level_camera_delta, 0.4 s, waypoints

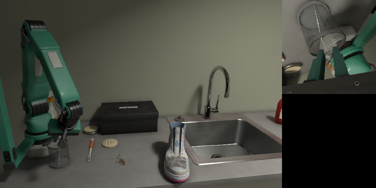R -336 421 729, -48 76 44, -84 -26 -48, 16. Camera 542, 0 30 95, 100 0 0

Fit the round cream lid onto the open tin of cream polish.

R548482533485471482535
